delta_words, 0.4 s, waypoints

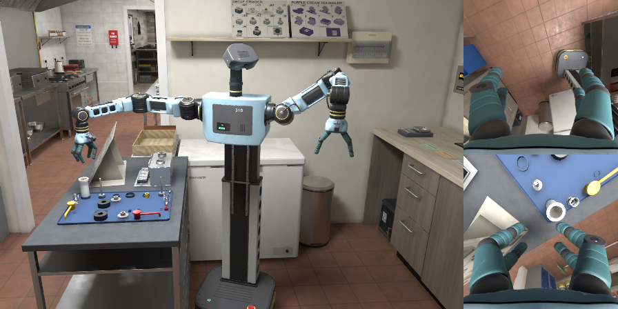R -726 617 1813, 0 100 0, -53 1 -85, 46, tips 18 -31 131, 19 31 131, -19 31 131, -19 -31 131. L 406 452 1435, 0 100 0, -96 0 26, 112, tips 19 66 131, 19 -66 131, -19 -66 131, -19 66 131. Base. Camera 820, 0 31 95, 100 -1 0

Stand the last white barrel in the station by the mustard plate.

R left 3 down 58 near 42 tipaway 0 open 1t500500500i500500500m500500500r500500500 L right 0 B500500500
